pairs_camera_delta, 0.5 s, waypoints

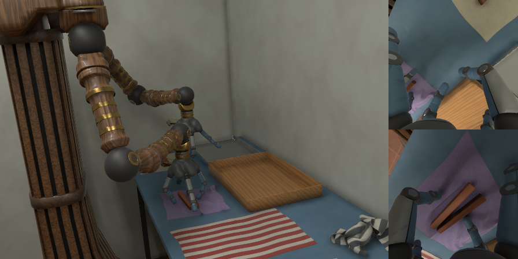R -33 285 1666, 8 96 26, 97 -14 22, 83, tips 0 -51 178, 145 0 159, 0 51 178, -146 0 157. L -18 114 1904, 8 96 26, -25 -23 94, 42, tips 0 31 179, 146 0 157, 0 -30 178, -144 0 159. Base. Camera 725, -8 -96 -26

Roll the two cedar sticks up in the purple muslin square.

R: position x=-6 y=+2 z=-1 rotation rx=+0.0 ry=-0.4 rz=+0.0 grip=+31 thumb thumb_x=+0 thumb_y=-13 thumb_z=+1 index index_x=+1 index_y=+0 index_z=-1 middle middle_x=+1 middle_y=+18 middle_z=+0 ring ring_x=+0 ring_y=+0 ring_z=+0 | L: position x=+0 y=+0 z=-1 rotation rx=+0.2 ry=+0.0 rz=-0.1 grip=+1 thumb thumb_x=+0 thumb_y=+0 thumb_z=+0 index index_x=+0 index_y=+0 index_z=+0 middle middle_x=+0 middle_y=+0 middle_z=+0 ring ring_x=-2 ring_y=+0 ring_z=-2
